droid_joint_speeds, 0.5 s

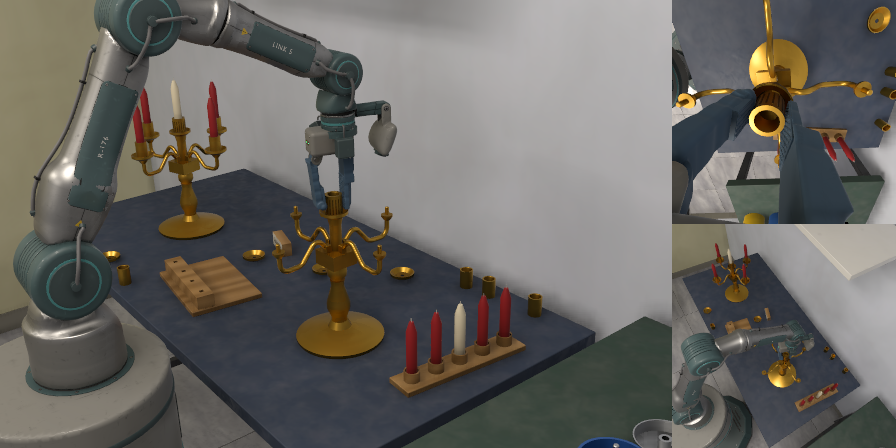R joints 6 20 97 0 63 107, 561 -53 292, 0 0 -100, 92 -39 0, 32. Torso joints 125. Base. Camera -338 -1149 841, 58 72 -39, 77 -64 -5

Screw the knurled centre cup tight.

[0.01, -0.01, 0.01, 0.00, 0.00, 0.51, 1.00, 0.000, 0.000, 0.000, 0.000]
